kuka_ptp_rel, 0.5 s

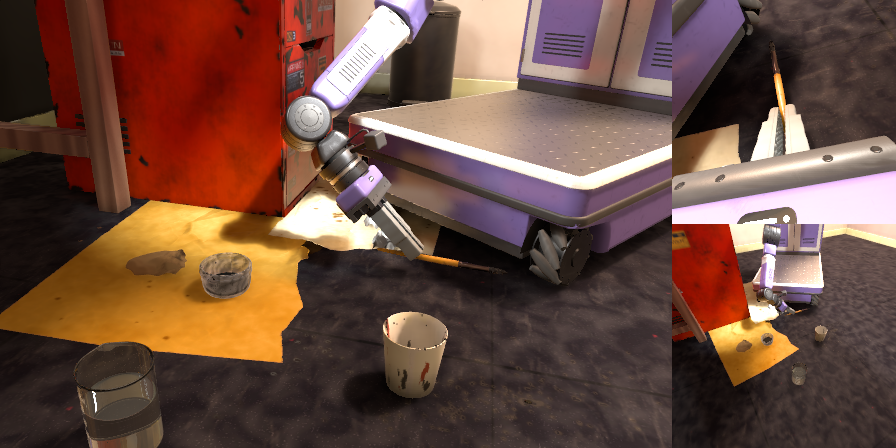R joints -90 -15 78 53 57 -81 41, 489 58 43, -38 61 -70, 84 54 2, 7. Torso joints 18. Camera 1080 572 422, -59 -70 -40, -78 63 3

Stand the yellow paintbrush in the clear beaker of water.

PTP_REL {A1 15.65, A2 -5.44, A3 -16.83, A4 25.51, A5 -0.85, A6 5.49, A7 6.28}
GRIP(0.0)
SET_torso({t1 -0.9})
